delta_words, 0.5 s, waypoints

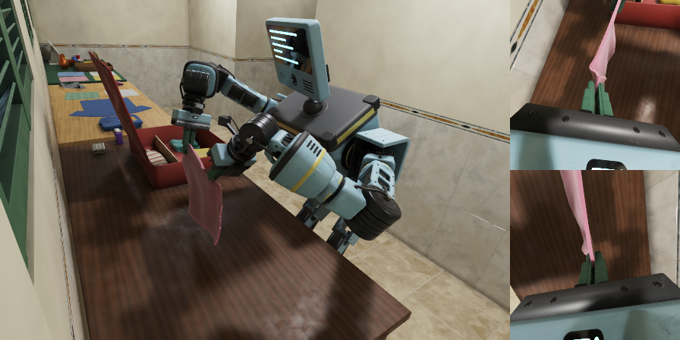R -190 385 873, -12 94 -31, -82 -27 -50, 3. L -87 382 712, -53 76 39, 78 25 58, 4. Base. Camera 654, 3 45 89, 100 -6 0

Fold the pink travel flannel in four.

R right 3 down 18 away 3 tipaway 2 tipright 1 close 2 L right 4 down 21 away 2 tipaway 1 cw 1 tipright 6 close 1 B500500500
